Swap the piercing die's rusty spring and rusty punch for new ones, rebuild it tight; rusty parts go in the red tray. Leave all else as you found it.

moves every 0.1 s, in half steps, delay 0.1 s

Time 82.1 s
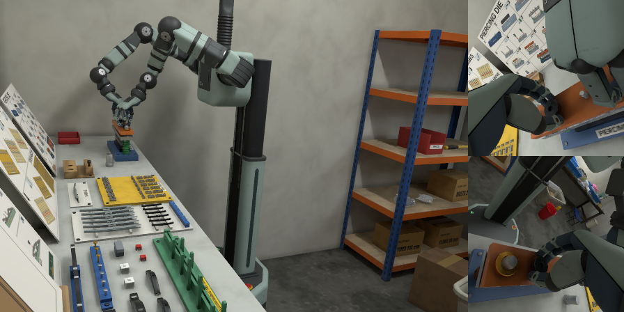C515 R386585671500600500597500477024t513520604i521556606m505557606r492536547e402494710 L397585647500600499576500565024t512479605i520442605m505443606r492464547e443490630

R502500499500588500500t500499500m500501500 L502498499500588500500t500501500i500499500m500499500
R502498499500600500500t500497500i500502500m500503500 L504496499500598500500t500503500i500497500m500497500
R504496499500596500500i499504500m500504500 L505496496501596502500t500505500i500496500m500496500e542496398
R504498499500596500500 L503498497501596502500t500504500r500500501e539490429
R503498501500598500500i500504500m500503500r500499503 L501498497501600502500t500502500r500501504
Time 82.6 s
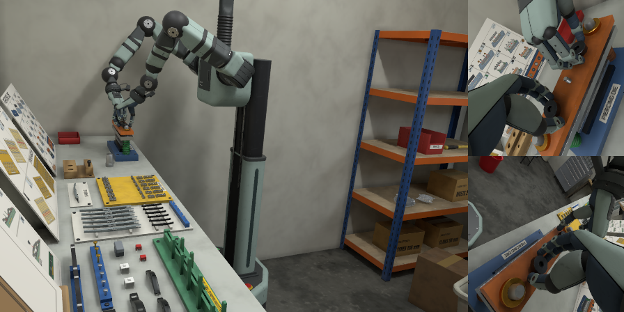C515 R386586671500600500551500414030t513517604i521559606m505560606r492536547e402486724 L397586647500600499600500491032t512483605i520439605m505439606r492464547e450486610

R501498502498602501500r500499504 L500496500500604500500
R500498500498604501500i500501499r500499504 L502496499500606500500m500500499r500501505
R500498500498604501500i499500500r500499505 L501498497500606500500t500499500r500501504
R503498501500604500500r500499504e524476461 L501500497500604500500r500501504
R502498499500598500500r500499503e517486455 L502500499500598500500
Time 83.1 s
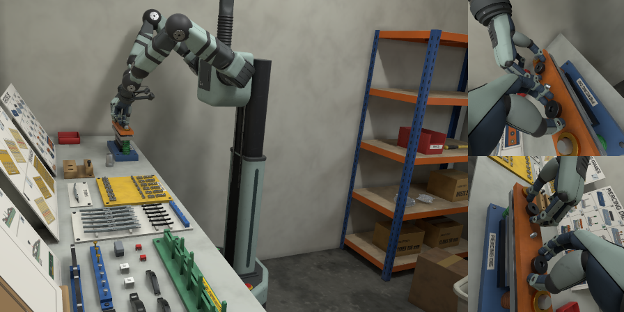C515 R386586671501600500449501414033t513517604i520562606m505562606r492534554e409476727 L397585648500600499541499409033t513483605i520438605m505438605r492466554e453490600

R500498500499588503500r500500502e517494440 L504498499500590500500
R500498500499584503500 L504498500500586500500
R501498497500586500500e531504402 L504500500500586500500
R503498497500588500500e526516411 L504500500499588498500
R502498499500570500500 L503500501499568498500
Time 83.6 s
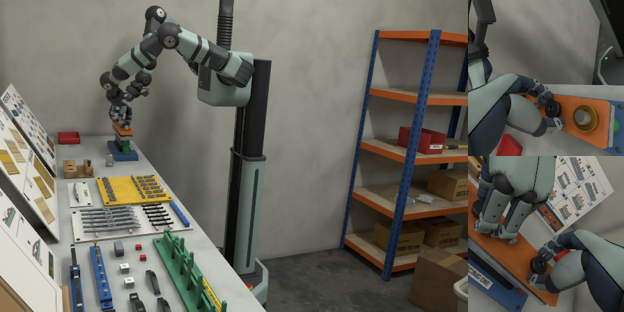C515 R386585671501600500403501478033t513517604i520562606m505562606r492534555e415476707 L397585647499600500460500409033t513483605i520438605m505438605r492466555e443498612

R500500500501536502500 L503498501500532500500
hold
R504498500
hold
hold
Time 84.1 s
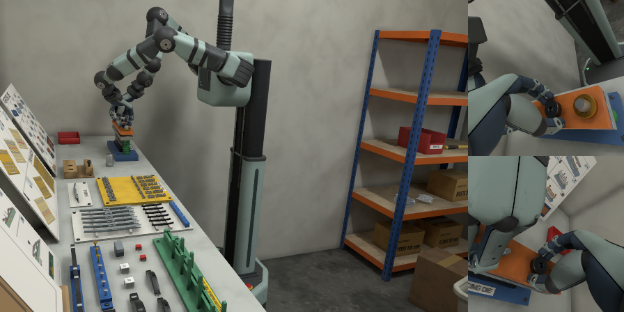C515 R386585671500600500400500493033t513517604i520562606m505562606r492534555e418477702 L397585647500600500447500415033t513483605i520438605m505438605r492466555e442499615

Rt500501501i500497500m500498500 Lt500498500i500502500m500501500
Rt500504501i500494500m500494500 Lt500495500i500505500m500504500
Rt500505500i500494499 Lt500495500i500505500
Rt500506500i500494500m500494500 Lt500495500i500505500m500504500
Rt500501500i500494500m500494500 Lt500498500i500505500m500504500
Rt500501500i500499500m500499500 Lt500501500i500506500m500502500
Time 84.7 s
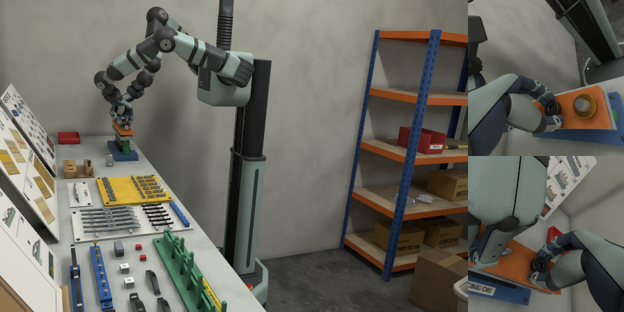C515 R386585671500600500400500493024t513520605i520556605m505557606r492534555e418477702 L397585647500600500447500415024t513479605i520443605m505442605r492466555e442499615

Rt500507498i500498499m500497498r500500499 Lt500495498i500502499
Rt501512497i499497498m500496497r500500497 Lt501489497i499503498m500503498r500500498
R503500501500494500500t501515496i499494498m500494497 L502500499500494500500t501485496i499505498m500505498
R503500501500460500500 L503500501500460500500r500500497
R503500501500424500500i499493498m500493498r500500498e478484566 L503498501500424500500t501488497
R503498501500412500500r500500498e485480568 L501498502500412500500r500500498
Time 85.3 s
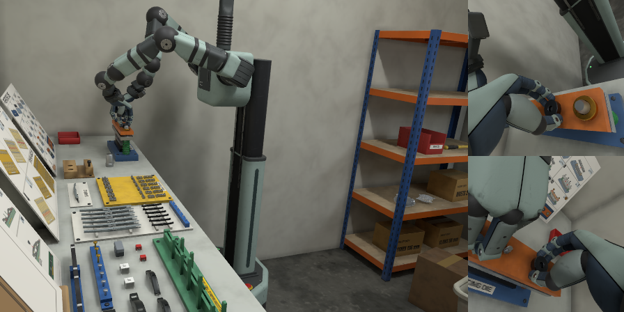C515 R386586671500600500402500481021t513522604i520555605m505555605r492534553e416476705 L397585647500600500458500409021t512477604i520444605m505443605r492466553e443498613

R503498501500412500500r500500498e477494575 L501498502500412500500r500500498
R503498501500412500500 L501498502500412500500
R503498501500408500500r500500498 L501498502501408502500r500500498
R503500501500400500500 L500498500501402502500
R503500501500394500500 L500498500500396500500t503488497r500500498
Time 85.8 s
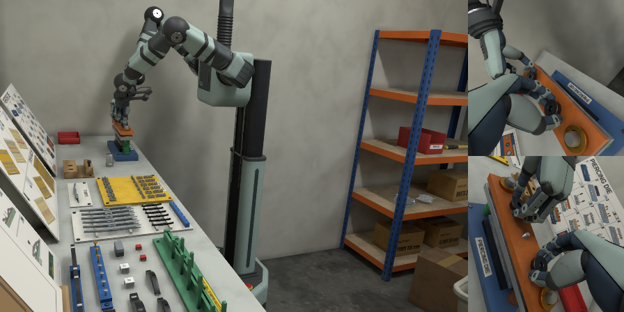C515 R386585671500600500448500415021t513522604i520555605m505555605r492534550e409476726 L397585647500600499540499408021t512477604i520444605m505443605r492466550e453490600

R502498499500392500500t500513497r500501498 L500498500500394500500
R502500499500394500500 L500498500501394502500e487480539
R503500501500396500500 L500498500501396502500i498506498r500499499e475500540
R503500501500400500500 L500498500501400502500e463516549
R502500499501402502500m500494498r499501499 L502500499500402500500
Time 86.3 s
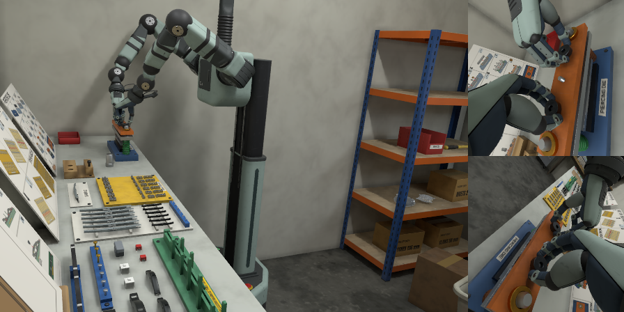C515 R386585671500600500542500409021t514522605i520555605m505555605r492535547e403484727 L397585647500600499598500481021t513477604i520444605m505443605r492466548e453486605

R504500499501400502500 L502498499500400500500
R504500500502396499500 L502498499500394500500t501488497r499499499
R504500500502412499500 L502498499501410502500
R504500499503454501500 L503498497501452502500
R504500499501488502500 L503498497500486500500
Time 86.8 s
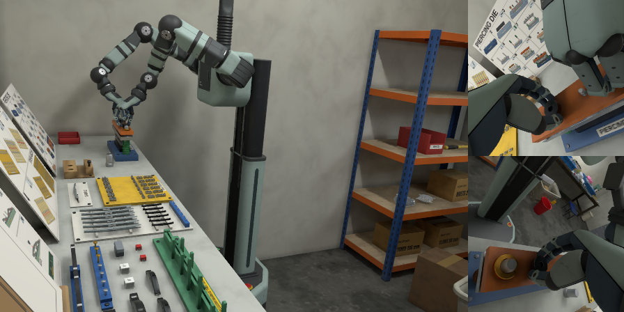C515 R386585671500600500598499481021t514522605i520555605m505555605r491536547e402494710 L397585648499600500573500568021t512477604i519444605m505443605r491464547e443489631

hold
hold
Rt499507498i500496499m500497499 Lt501493498i500503499m500503499
R504500499502504499500t500501500i500499500m500499500 L503500497500502500500t500499500i500501500m500501500
R504500499502512499500t500499500i500501500m500501500 L504498499500510500500t500501500i500499500m500499500
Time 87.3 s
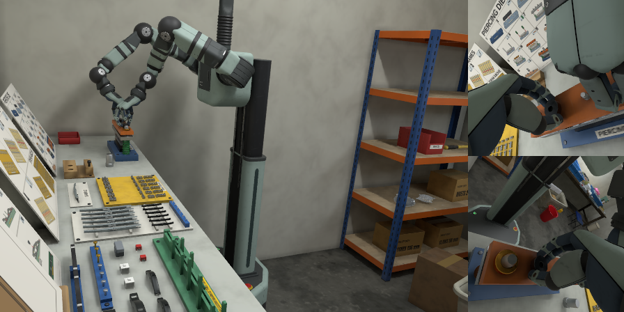C515 R386585671500600500598500482022t513521605i520555605m505555605r491536547e402494710 L397585647500600500572500569022t513478604i520444605m505443605r491464547e443490631

R502500499500524500500 L502498499500524500500
R502498499498556501500t500499500i500501500m500501500 L502500499500558500500t500501500i500499500m500498500e514492441
R502498499500588500500i500501500m500501500 L504500499500588500500i500499500
R504498499500598500500t500496500i499505500m500505500 L506498498500598500500t499503500i500496500m500496500
R504496499500596500500i499505500m500506500r500499504 L504498499501596502500m500498500e541496401
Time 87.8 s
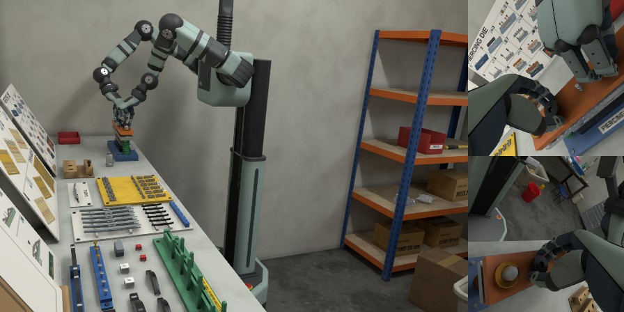C515 R386586671501600500578500437026t513519605i520557605m505558606r491536547e402488721 L397585647501600499596500527026t513480604i520442605m505441605r491464547e448487614

R502496499500596500500i500504500m500504500 L502498499501598502500m500498500r500501502e539488429
R503498501498598501500t500499500r500500505 L503496501501600502500r500501504
R501498502498602501500r501499505 L501496502501604502500t500501500i500499500r501501504
R500498500500604500500e518476514 L500498500502608499500r501501505
R500498500501604502500t499501500r500499503 L501498497502608499500r500501505
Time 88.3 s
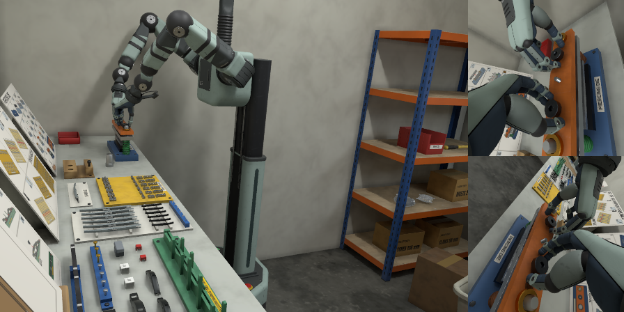C515 R386585671501600500505500400034t513516605i520562605m505562606r491535552e405481731 L397585647500600499585499447032t512483604i520439605m505438605r491465550e455487600

R502498499501604502500 L502498499501606502500
R502498499498598501500e525478437 L504498500501598502500r500500502
R501498497498588501500 L504498500500590500500
R502498499498584501500e538492404 L503500501499586498500
R500500500501588502500e528510410 L503500501499588498500
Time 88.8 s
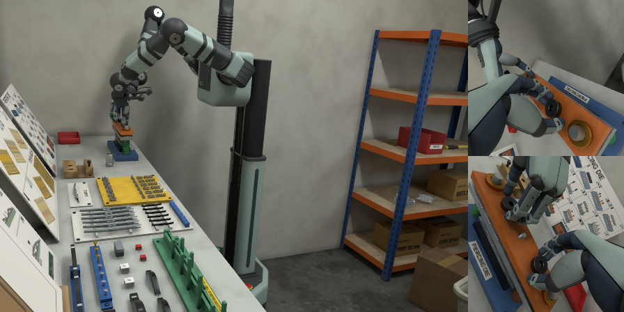C515 R386585671501600500419501441033t512517605i520562605m505562606r491534555e414473714 L397585647499600500499500400033t512483604i520438605m505438605r492466555e447494606

R499500498500592500500e522522417 L503500501500592500500
R501498497500568500500 L503500501500566500500
R502498499501532502500 L503498503500528500500
L505498502
L504498500498500501500
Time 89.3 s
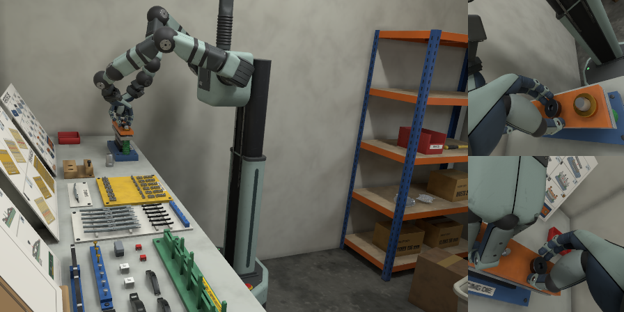C515 R386585671500600500400500494033t512517605i520562605m505562606r491534555e419476701 L397585647500600500447500415033t512483604i520438605m505438605r492466555e442499615

hold
Rt500502500i500499500m500498500 Lt500499500
Rt500505500i500496500m500495500 Lt500496500i500503500m500504500
Rt500506500i500495500m500494500 Lt500495500i500504500m500505500
Rt500503500i500495500m500494500 Lt500495500i500504500
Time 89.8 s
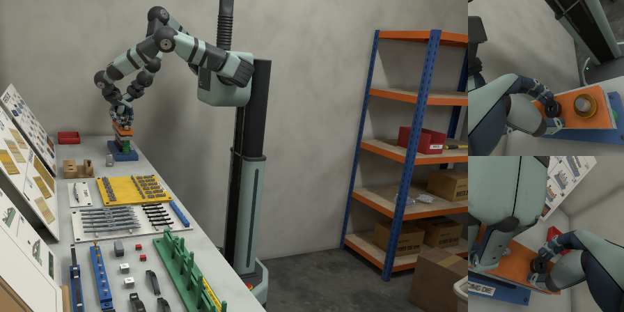C515 R386585671500600500400500493030t512519605i520561605m505561606r491534555e419476701 L397585647499600500447499415031t512482604i520439605m505439605r492466555e442499615

Rt500500499i500495500m500494500 Lt500496500i500504500m500505500
Ri500495500m500499499 Lt500501500i500504500m501500500
Rt500503499i500499500m500498499 Lt500499500i500501500m500501500
Rt501509498i499499499m500497498 Lt501494499i500501500m500503499
Rt501513498i499497499m500495499r500500497 Lt501489497i499503499m500505498r500500498
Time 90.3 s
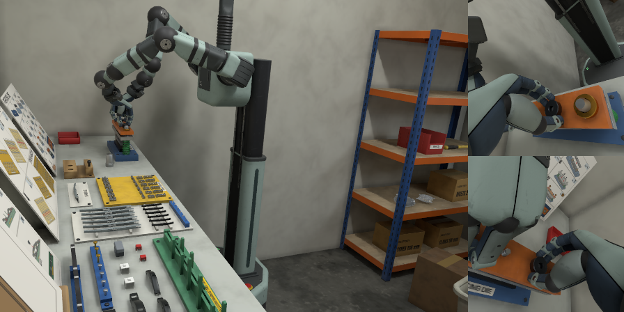C515 R386585671500600500400500493024t512520604i520556605m505556605r491534555e419476701 L397585647499600500447499415024t512479605i520443605m505443605r492466555e442499615

Rm500495498
Rt501510498i500496499 Lt501490498i499505499m500505499r500500497
R503498501500472500500t501510498m500494498r500500498 L503498501500472500500m500506498
R503500501500432500500r500500498e474488561 L503498501500432500500r500500498
R503500501500412500500t501511498i499495499r500500498e481482567 L503498501502412499500t501489498r500500498
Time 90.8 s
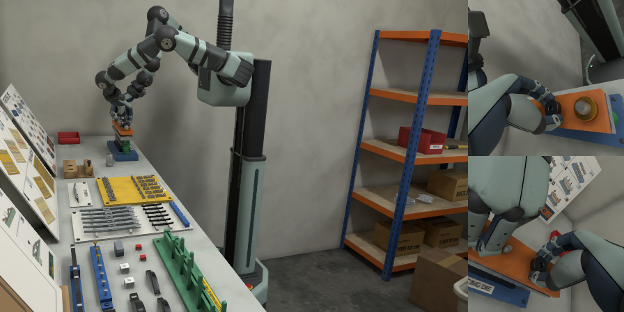C515 R386585671500600500402500478022t513521604i520555605m505555605r491534552e418476703 L397585647500600499460499408022t512478604i520443605m505443605r492466552e443498614

R503498501500412500500t500512497r500501498e480490570 L503498501502410499500t502488497i500506499r500500498
R503498501500414500500t500513497i499494499m500494498r500501498 L503498501500412500500m499506498r500500498
R503498501500410500500t499513497i499493498r500501498 L501498502500410500500t502487496i499506498m499507498r500500498
R503500501500402500500i499494498r500501498 L501498502501404502500r500499498
R503500501500396500500 L501498502501398502500
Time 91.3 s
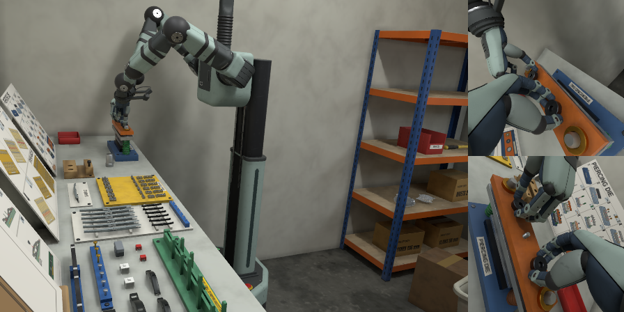C515 R386585671500600500451500413021t514522605i520555605m505555605r491535548e410475724 L397585647501600499543499410021t512478604i520444605m505444605r492466549e453491600

R503498501500392500500 L502498499501394502500
R502500499500392500500 L500498500501394502500
R502500499500398500500 L500498500500398500500r500499499e478488549
R503498501500402500500 L500498500500402500500
R504500500501404502500 L500500500503404501500
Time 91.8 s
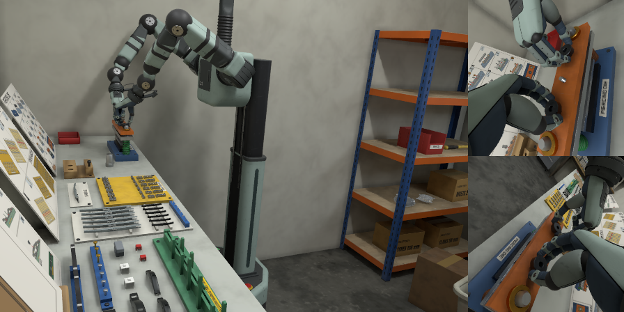C515 R386585671500600500552500415021t513522605i520556605m505555605r491536547e403485725 L397585647500600499600499492021t513478604i520444605m505444605r492464547e452484609

R504500500501402502500 L500500500501402502500e459506599
R504500500502398499500 L502498499500396500500
R504500499502400499500 L502500499500398500500e465532593
R504500499500436500500 L503500501500434500500
R504500500500478500500t498512496 L504498500500474500500
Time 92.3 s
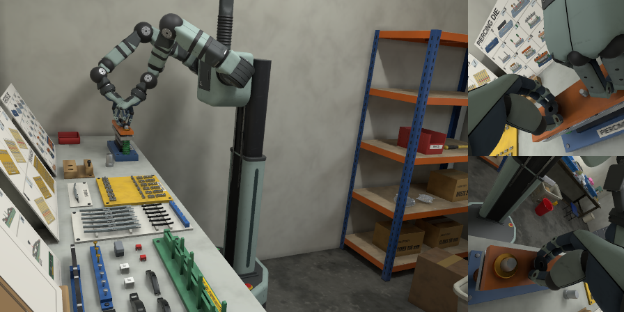C515 R386585671500600499598500482021t513522605i520556605m505555605r491536547e402494710 L397585647500600500573501568021t512478604i520444605m505444605r492464547e443488632

hold
hold
Lt501491498i500504499m500504498r500499500
hold
R504498499 L504500499
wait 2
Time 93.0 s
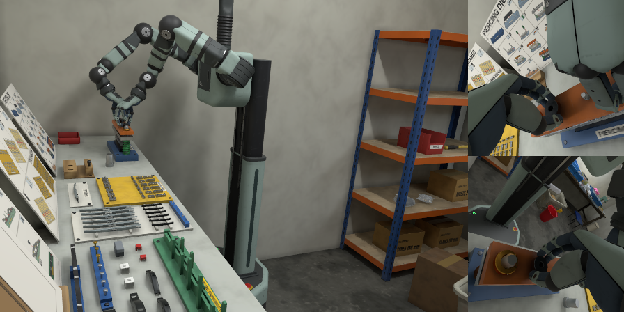C515 R386585671500600500598500482021t512521604i520555605m505555605r491536547e402494710 L397585647500600500572500570022t512478604i520444605m505444605r492463547e443488633

Rt499510498i500496499m500495498 L504500499500502500500t501493499i499503500m500504499
R504498500500502500500t500503500i500499500m500498500 L504500499500504500500t500498500i500501500m500501500
R504498500500510500500t500499500i500501500m500501500 L504498499500510500500t500501500i500500499m500499500
R504498499501524502500 L504500499500522500500i500499500
R504498499501556502500i500501500m500501500 L502500499500556500500t500501500i500499500m500499500
